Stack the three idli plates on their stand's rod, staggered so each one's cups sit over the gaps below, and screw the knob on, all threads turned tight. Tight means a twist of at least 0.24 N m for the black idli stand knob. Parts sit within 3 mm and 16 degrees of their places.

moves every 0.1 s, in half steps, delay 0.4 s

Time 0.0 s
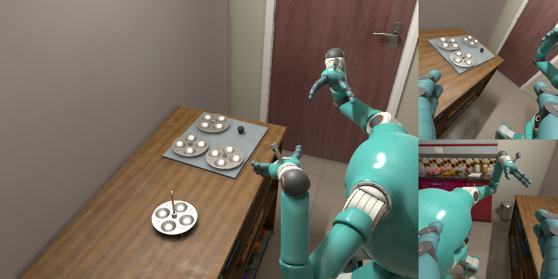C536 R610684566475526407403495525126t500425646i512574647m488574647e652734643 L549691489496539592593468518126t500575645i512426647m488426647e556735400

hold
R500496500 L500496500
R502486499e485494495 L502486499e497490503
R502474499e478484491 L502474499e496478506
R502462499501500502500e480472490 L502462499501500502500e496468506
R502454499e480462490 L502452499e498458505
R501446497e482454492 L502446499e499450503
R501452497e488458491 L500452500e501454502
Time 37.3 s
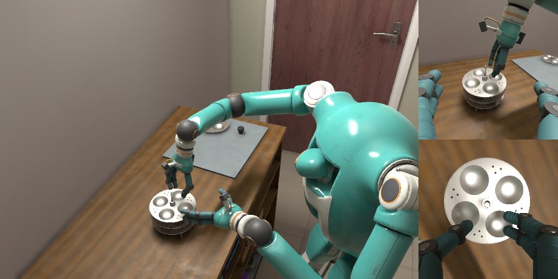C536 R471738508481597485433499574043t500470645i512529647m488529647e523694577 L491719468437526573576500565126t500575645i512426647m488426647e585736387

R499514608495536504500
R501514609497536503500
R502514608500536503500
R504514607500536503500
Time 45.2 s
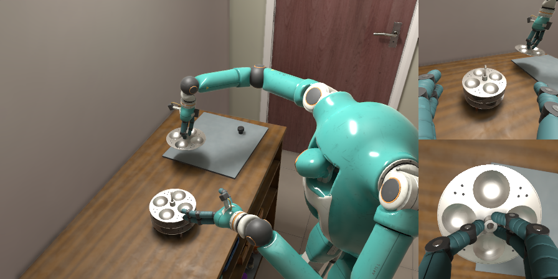C536 R472734583489599505523498597010t500487645i512512646m488514647e548682610 L491719468437526573576500565126t500575645i512426647m488426647e585736387

R487480398500474500500
R487480398500474500500
R489482397499474498500
R492484397499474498500
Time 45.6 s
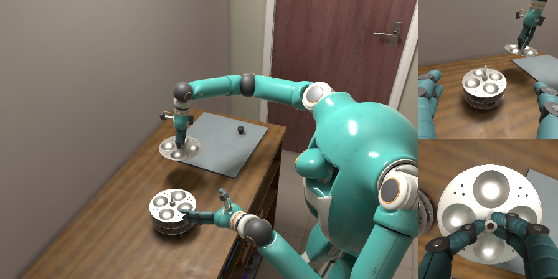C536 R467730560488599502504498600010t500487645i512512646m488514647e536686600 L491719468437526573576500565126t500575645i512426647m488426647e585736387

R495490397500472500500t500511496i500493498m500488495
R495496397502472499500
R497502398502472499500
R500504401500472500500
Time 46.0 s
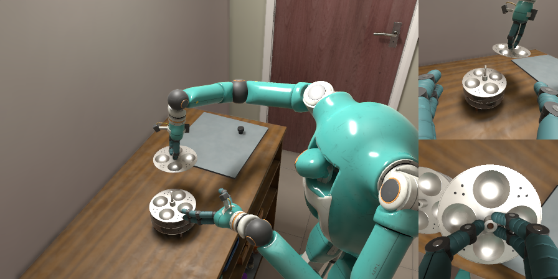C536 R465726537489599500483498599010t500487645i512512646m488514647e526686587 L491719468437526573576500565126t500575645i512426647m488426647e585736387

R500504413500476500500
R500504429500480500500e486504443
R500504450498486501500
R501502470498490501500
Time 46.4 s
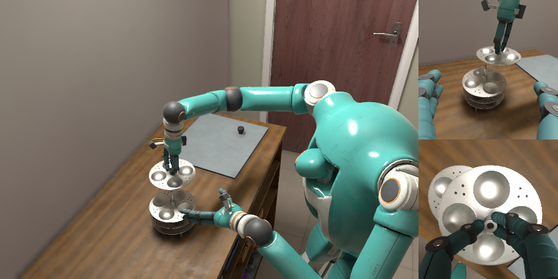C536 R464725515490599498463498593010t500487645i512512646m488514646e518685571 L491719468437526573576500565126t500575645i512426647m488426647e585736387

R500500487
R500500494
hold
hold
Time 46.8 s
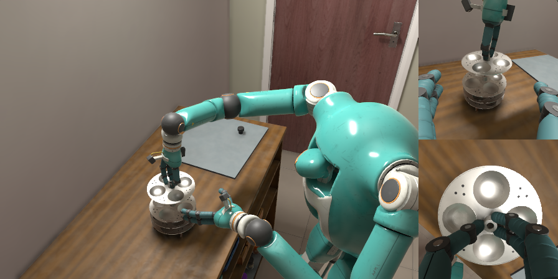C536 R464726501490599497450498587010t500487645i512512646m488514646e515686559 L491719468437526573576500565126t500575645i512426647m488426647e585736387

R500502503
R501506504497500500500
R501506504
R500506503
R500506500
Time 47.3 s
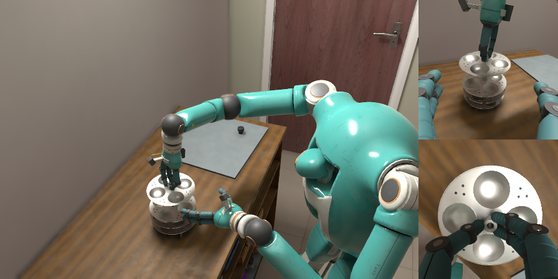C536 R464726499490599496449498586010t500487645i512512646m488514646e515686558 L491719468437526573576500565126t500575645i512426647m488426647e585736387

R500506500
R499506498
R500506500
R500504500
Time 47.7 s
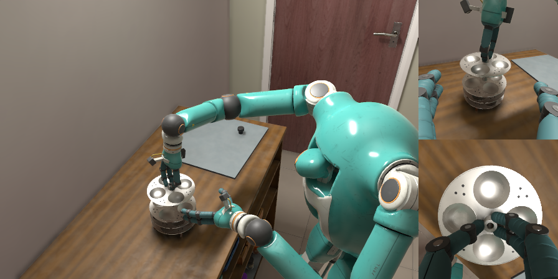C536 R464728500490599495449499586010t500487645i512512646m488514646e515687559 L491719468437526573576500565126t500575645i512426647m488426647e585736387

hold
hold
hold
hold
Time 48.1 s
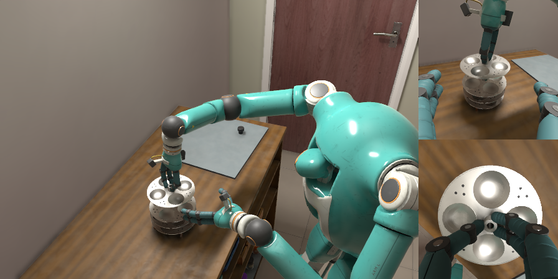C536 R464729500490599495449499586010t500487645i512512646m488514646e515687559 L491719468437526573576500565126t500575645i512426647m488426647e585736387

R502520499
R500538500
R500542500
R500532500
R500524500
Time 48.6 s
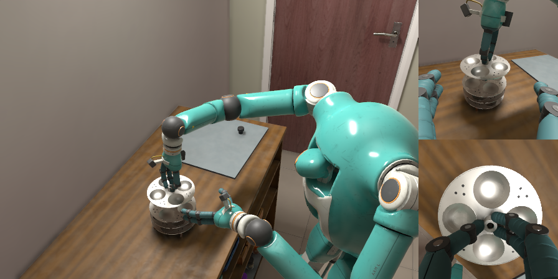C536 R464730500490599495449499586010t500487645i512512646m488514646e515687559 L491719468437526573576500565126t500575645i512426647m488426647e585736387

R500516500
hold
hold
hold
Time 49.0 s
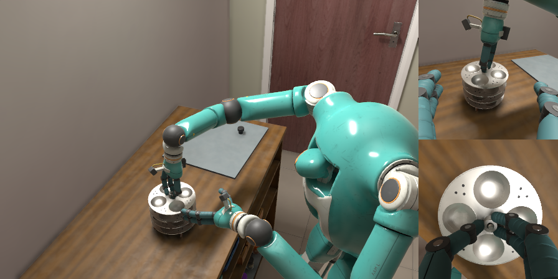C536 R464738500490599495449500586009t500487645i512512646m488514646e516691559 L491719468437526573576500565126t500575645i512426647m488426647e585736387

Rt500506498i500497499m500494498
R500500500t500499500i500499500m500499500
Rt500498500i500502500m500502500
Rt500497500i500503500m500503500
R500498500t500497500i500504500m500504500
R501492502t500492500i500509500m500508500
R503476503t500485500i500517500m500515500
R508462506498500501500t500481500i500520500m500518500
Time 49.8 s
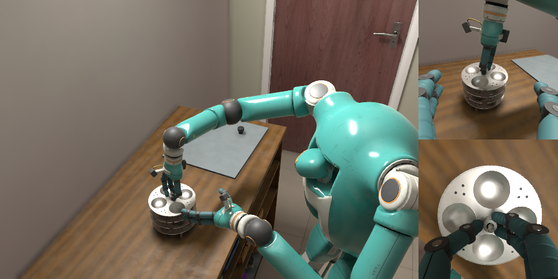C536 R464739500490599495449499586013t500484646i512513646m488516647e516692559 L491719468437526573576500565126t500575645i512426647m488426647e585736387

R522464513495500507500t500485500
R538472520490500513500
R554480536488500520500e535522585
R565484550488500523500
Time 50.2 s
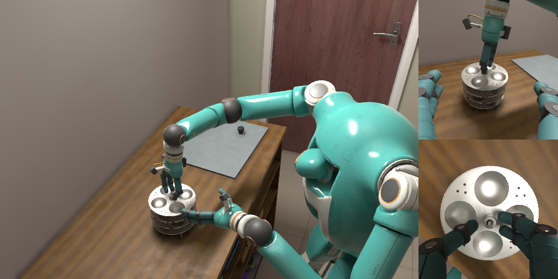C536 R464736500490599495449500586034t500474646i512525646m488526647e516691560 L491719468437526573576500565126t500575645i512426647m488426647e585736387

R567488564491502521500
R562492576497504515500
R551494588505508512500
R546498595509510508500
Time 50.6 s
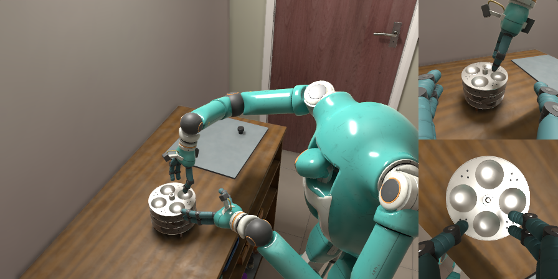C536 R473730506478597488450499586057t500463646i512536646m488536647e520692573 L491719468437526573576500565126t500575645i512426647m488426647e585736387

R544500596510510505500
R544500599510508502500
R544502599510508502500
R544506599508510501500
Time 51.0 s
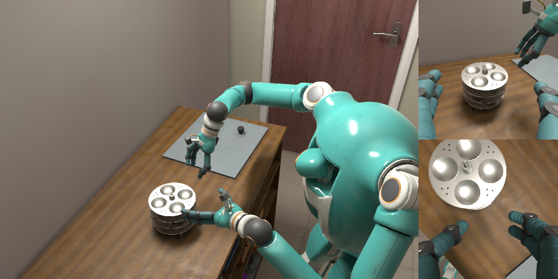C536 R486728524465593490454493589057t500462646i512536646m488537647e533692594 L491719468437526573576500565126t500575645i512426647m488426647e585736387

R544508599509510498500e589428556
R543510597507508496500
R538510588506508495500
R535512578505508493500
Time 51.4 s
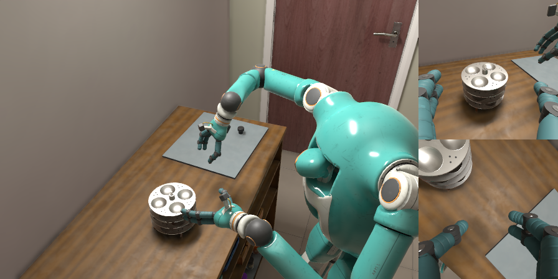C536 R496728546462593499460485591057t500462646i512536646m488537647e549683611 L491719468437526573576500565126t500575645i512426647m488426647e585736387

R532514575505506490500e540334458
R535516585505506490500e533346440
R539518596504508489500e530388446
R540522600502508487500
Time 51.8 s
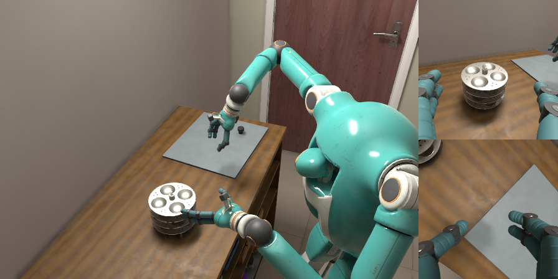C536 R505730566465594506466482592057t500462646i512536646m488537647e568661620 L491719468437526573576500565126t500575645i512426647m488426647e585736387

R540526600500508487500
R540530597497508487500
R542534596497508487500
R542540593496506485500
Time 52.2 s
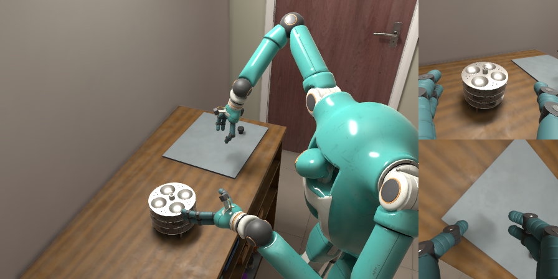C536 R513734585473596510469481593057t500462646i512536646m488537647e576630610 L491719468437526573576500565126t500575645i512426647m488426647e585736387

R539542593494506484500
R538544591491506484500
R538542586491506484500
R533536574493504488500
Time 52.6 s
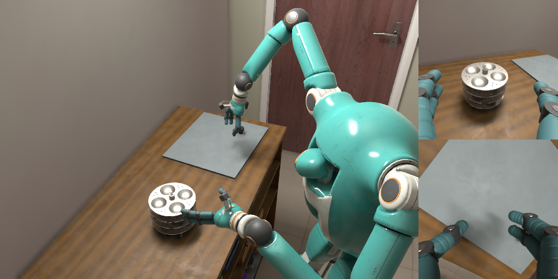C536 R523741607484598509473487595057t500462646i512536646m488537647e579626607 L491719468437526573576500565126t500575645i512426647m488426647e585736387

R525528557495502491500
R518520540496502493500
R511512525
hold
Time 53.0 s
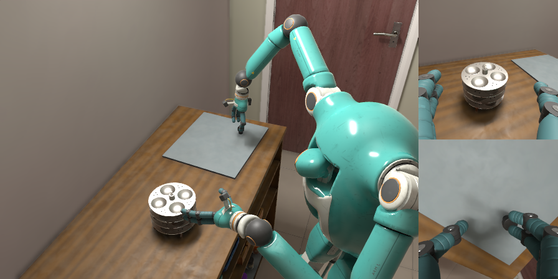C536 R531751626496600503477496597057t500462646i512536646m488537647e580633613 L491719468437526573576500565126t500575645i512426647m488426647e585736387

R501500502
hold
hold
R500512506t500505500i500495500m500495500
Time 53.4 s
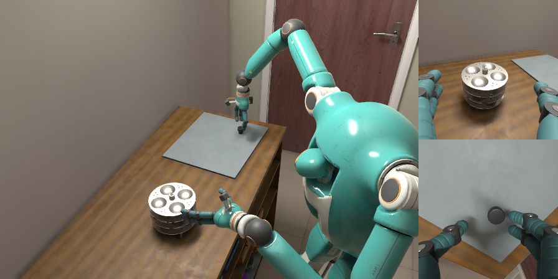C536 R534754634499600500478500598057t500462646i512536646m488537647e579638616 L491719468437526573576500565126t500575645i512426647m488426647e585736387

R499524511
R499528511t500505500m500495500
R498526510t500505500i500495500m500495500
R500522506t500505500i500495500m500495500
R500518503t500505500i500495500m500495500
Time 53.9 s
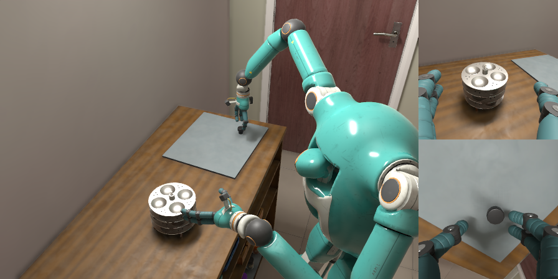C536 R535755634499600500478500598056t500463646i512536646m488536647e579639616 L491719468437526573576500565126t500575645i512426647m488426647e585736387

R498512501t500505500i500495500m500495500
R500508500t500506500i500495500m500495500
R500504500t500505500i500495500m500495500
R500502500t500505500i500495500m500495500
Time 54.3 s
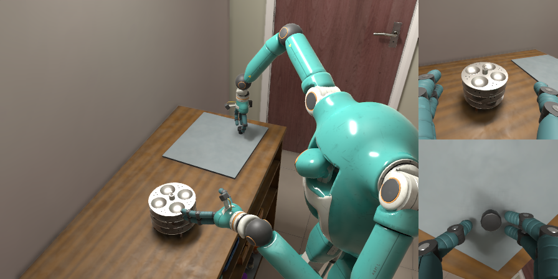C536 R534761636499600500478500598044t500469646i512530646m488530647e578644618 L491719468437526573576500565126t500575645i512426647m488426647e585736387

Rt500505500i500495500m500495500
Rt500505500i500495500m500495500
Rt500501500i500495500m500495500
Rt500507497i500496498m500495498
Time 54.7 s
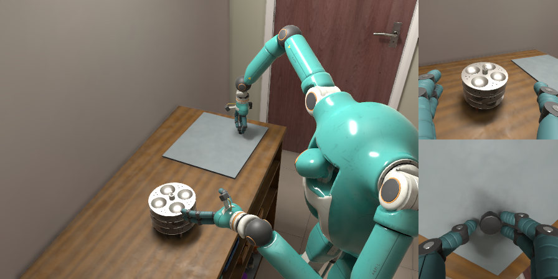C536 R534763636499600500478500598032t500476646i512524646m488524647e577645618 L491719468437526573576500565126t500575645i512426647m488426647e585736387

Rt500519492i500487495m500486495
R500500500t500530485i500480491m500479491
R500496500t500531484i500477491m500477490
R500488500i500477490m500476489
R500478500
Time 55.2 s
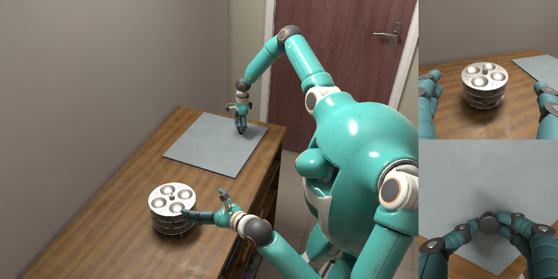C536 R534763636499600500478500598025t500478646i512520647m488520647e577645618 L491719468437526573576500565126t500575645i512426647m488426647e585736387

R500472500
R500464500
R500462500
R500466500
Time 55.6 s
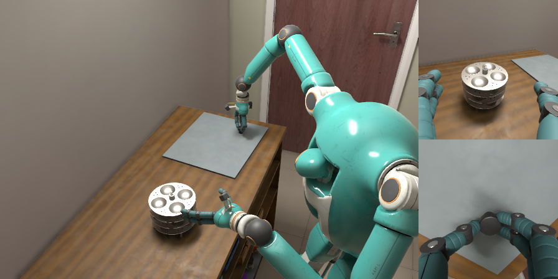C536 R534762636499600500478500598021t500482645i512520646m488520646e577645618 L491719468437526573576500565126t500575645i512426647m488426647e585736387

R502474499499500498500
R500486500
hold
R500500500
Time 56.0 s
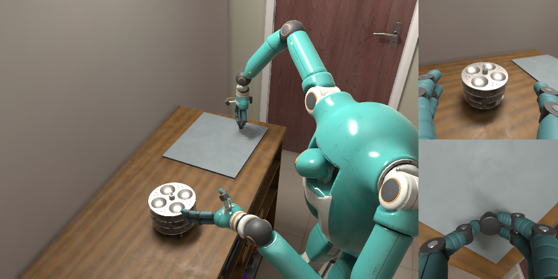C536 R534755636499600500478499598021t500482645i512519646m488519646e579639616 L491719468437526573576500565126t500575645i512426647m488426647e585736387

hold
R497498497
R481494484500492500500
R464490467500484500500
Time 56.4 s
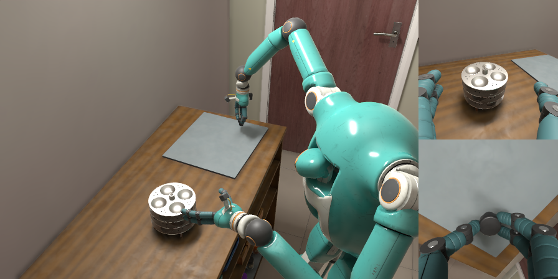C536 R534751636500600500478500598021t500482645i512519646m488519646e580637615 L491719468437526573576500565126t500575645i512426647m488426647e585736387

R446484449500476500500
R433480436500472500500
R425478430500468500500
R421476425500466500500
R424476423500466500500
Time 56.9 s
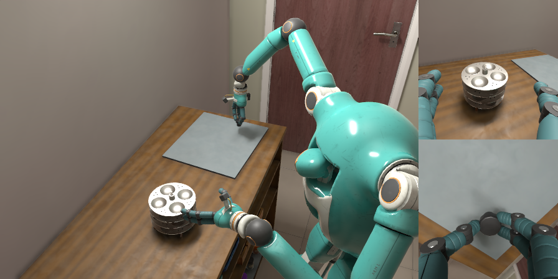C536 R530750632500600500472500596021t500482645i512519646m488519646e579637615 L491719468437526573576500565126t500575645i512426647m488426647e585736387

R429476419500468500500
R432478413500468500500
R434478412500468500500
R438478411500468500500
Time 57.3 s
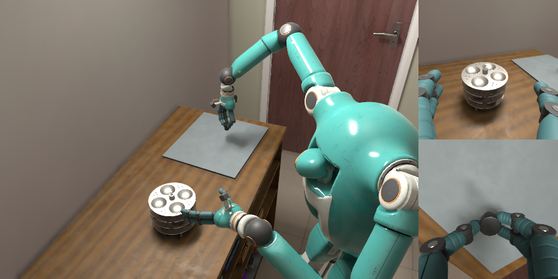C536 R515745617500600500450500587021t500482645i512519646m488519646e576643617 L491719468437526573576500565126t500575645i512426647m488426647e585736387

R443478407500468500500
R446478405500468500500e430554473
R448478405500470500500
R453478404500470500500
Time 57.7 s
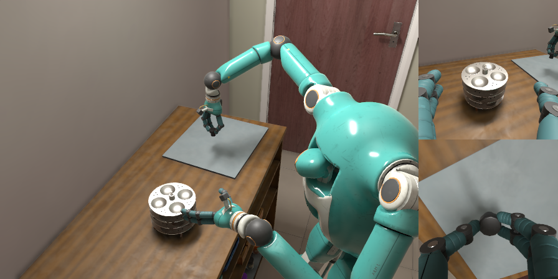C536 R499740599500600500430500572021t500482645i512519646m488519646e567658619 L491719468437526573576500565126t500575645i512426647m488426647e585736387

R456480401500468500500
R457478400501466502500
R460476400501468502500
R465476399500468500500
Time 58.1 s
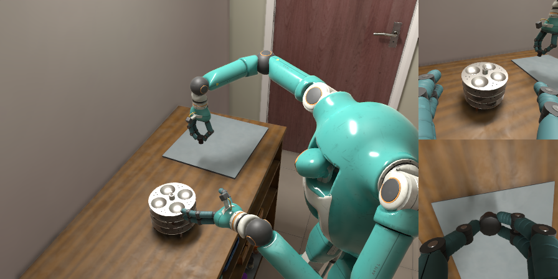C536 R487735579500600500415500553021t500482645i512519646m488519646e552671614 L491719468437526573576500565126t500575645i512426647m488426647e585736387

R468478396500466500500
R470480397500466500500
R473480397500466500500
R475486398501464502500
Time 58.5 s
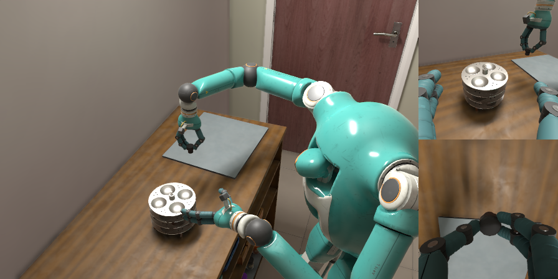C536 R478730557500600500405500530021t500482645i512519646m488519646e537678602 L491719468437526573576500565126t500575645i512426647m488426647e585736387

R476492400501464502500
R478500403500464500500
R483504405498464501500
R484506416498468501500
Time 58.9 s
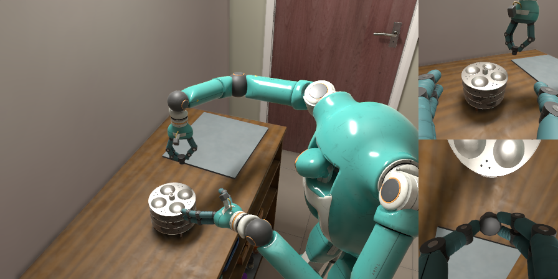C536 R471726534500600500400500505021t500482645i512519646m488519646e524679585 L491719468437526573576500565126t500575645i512426647m488426647e585736387

R487504432501474502500
R491502452501482502500
R495502470500488500500
R498502486
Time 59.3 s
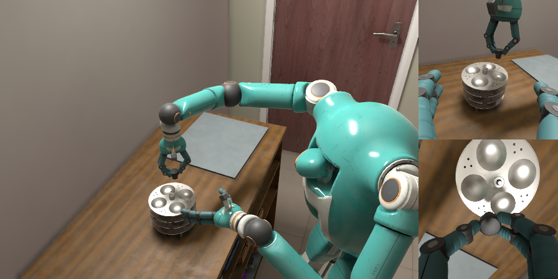C536 R466725512500600500403500477021t500482645i512519646m488519646e516678566 L491719468437526573576500565126t500575645i512426647m488426647e585736387

R499502496498498501500
hold
hold
R501502502
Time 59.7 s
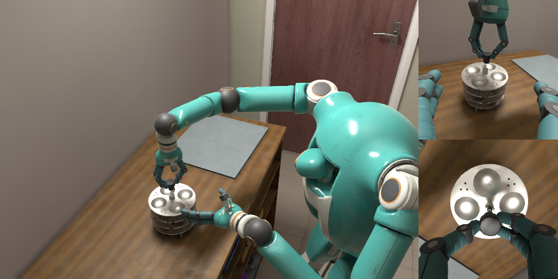C536 R464726501500600501407500462021t500482645i512519646m488519646e513678555 L491719468437526573576500565126t500575645i512426647m488426647e585736387

R503506500
R502508499t500528486i500476490m500475489
R500508500
R500506500
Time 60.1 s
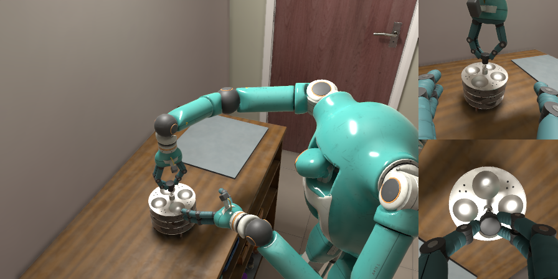C536 R464726500499600500408499461021t500482645i512519646m488519646e513678555 L491719468437526573576500565126t500575645i512426647m488426647e585736387

R500506500
R500506500
R500506500
R500506500
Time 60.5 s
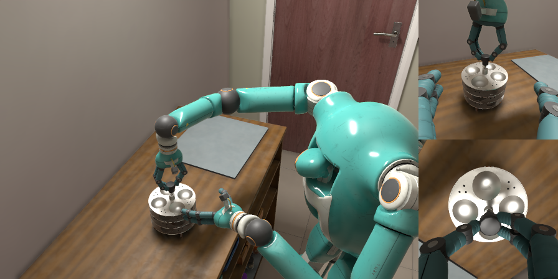C536 R464728500499600500408499462021t500481645i512519646m488519646e513679556 L491719468437526573576500565126t500575645i512426647m488426647e585736387

R500508500
hold
hold
hold
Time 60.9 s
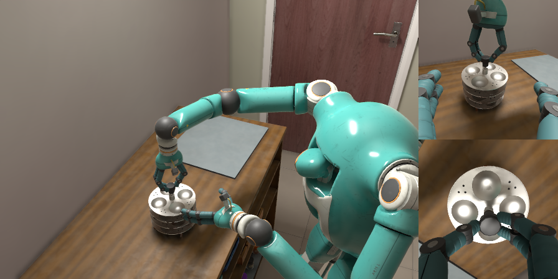C536 R464729500499600500408499462021t500481645i512519646m488519646e514679556 L491719468437526573576500565126t500575645i512426647m488426647e585736387

R500504500 L485516492499500498500
R500508500 L469534485496500495500
R499510498 L452552477493500495500
R499508498502508499500 L441562474492500494500e477488504
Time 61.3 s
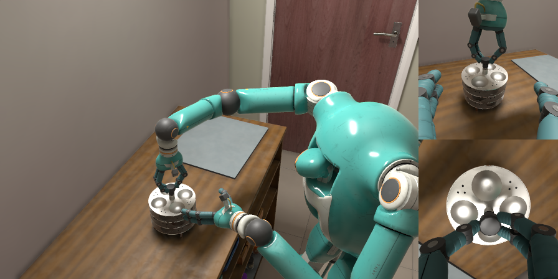C536 R464730501499600500408499462021t500481645i512519646m488519646e514680556 L491719468437526573576500565126t500575645i512426647m488426647e585736387

R500506500499544498500 L436570470491500492500e472488510
R500506497497582500500 L432574469491498492500e466486513
R500506497499600498500 L430574467491498492500e462486517
R499506498499604498500 L430574467488498492500e458486525
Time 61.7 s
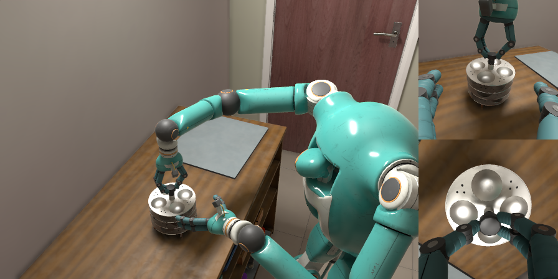C536 R464731501499600500408499462021t500481645i512519646m488519646e514680556 L485725465438530572576500565126t500575645i512426647m488426647e582734386

R499506498498604501500 L434574472488498492500
R499506498498604501500 L441572479491498492500
R499506498499606498500 L457566502
R499506498499606498500e502516493 L474554519
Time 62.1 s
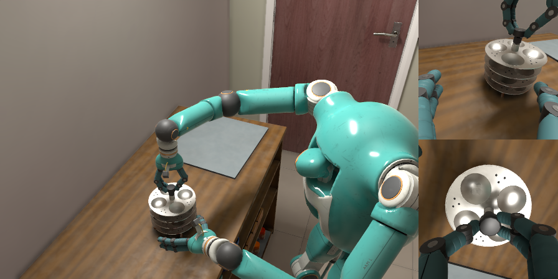C536 R464731500500600500401500512021t500481645i512519646m488519646e514681555 L471741458440538570576500565126t500575645i512426647m488426647e575731389

R500506500497604500500 L487540522497498500500
R500506500497604500500 L493524516
R500506500497606500500 L498510510
R501506502497606500500 L500504503
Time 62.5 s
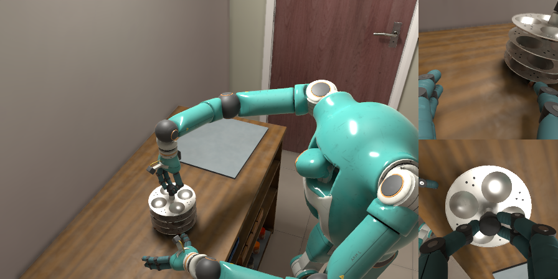C536 R464731500500600500438500579021t500481645i512519646m488519646e514683554 L459757455441544568576499565126t500575645i512426647m488426647e566728398

R501506502499604498500e503518495
R501506502499604498500e503506497
R501506502497606500500
R501506502498604501500
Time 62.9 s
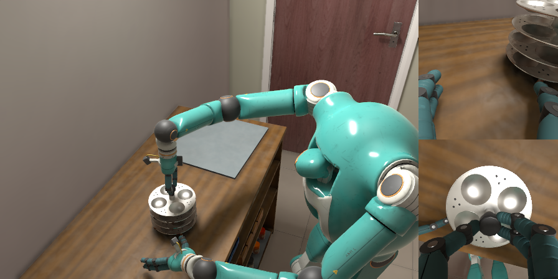C536 R463731500500600500512500599021t500481645i512519646m488519646e514685553 L457763459441545567575500566126t500575645i512426647m488426647e564729403

R503506500497604500500
R503506500497604500500e500498506
R503506500497604500500
R503506500498604501500
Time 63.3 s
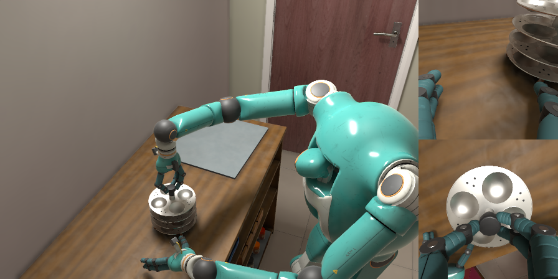C536 R463731500500600500579500562021t500481645i512519646m488519646e514686553 L457763459441545567575500566126t500575645i512426647m488426647e564729403

R503506500500604500500
R503506500499604498500e500498503
R503506500497606500500
R503506500498604501500
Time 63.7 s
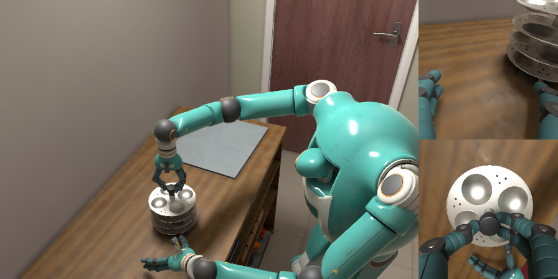C536 R463731501500600500599500488021t500481645i512518645m488519646e514686553 L457763459441545567575500566126t500575645i512426647m488426647e564729403

R503506497498604501500e501502502
R503506497497606500500
R503506497497604500500i500478491m500477490
R503506497499596498500
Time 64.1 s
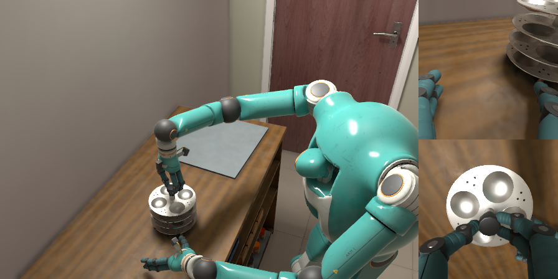C536 R463731501500600500562500421021t500481645i512518645m488518646e514686553 L457763459441545567575500566126t500575645i512426647m488426647e564729403

R503506497500560500500
R503506497500522500500
hold
hold
